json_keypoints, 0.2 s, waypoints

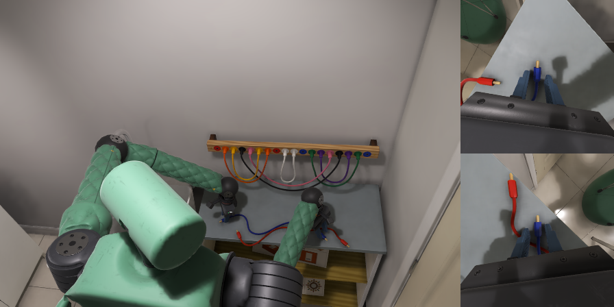R 648 -361 31, -16 -26 -95, -86 52 0, 31. L 665 76 30, -9 16 -98, 88 48 0, 31. Camera -262 -316 1534, 64 22 -73, 21 -97 -11
{"right": {"points": [667.2, -329.7, 145.2, 669.5, -374.4, 31.0, 626.0, -348.2, 31.1]}, "left": {"points": [675.8, 56.9, 148.2, 687.1, 88.3, 30.1, 642.5, 63.9, 30.3]}}

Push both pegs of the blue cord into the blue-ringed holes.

{"right": {"points": [664.9, -331.4, 132.8, 669.1, -373.9, 17.8, 625.6, -347.6, 17.7]}, "left": {"points": [674.8, 57.3, 135.7, 687.6, 88.4, 17.7, 642.5, 63.7, 17.5]}}
